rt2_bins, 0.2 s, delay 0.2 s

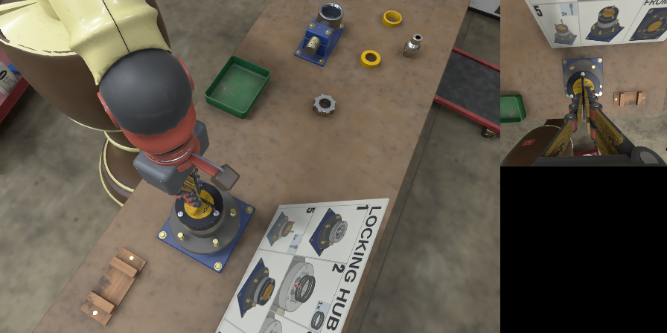R 476 -344 192, 0 -1 -100, -14 -99 1, 4. Camera 629 -487 726, -13 38 -91, 94 35 1

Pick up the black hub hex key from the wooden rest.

0 127 129 126 128 128 128 254
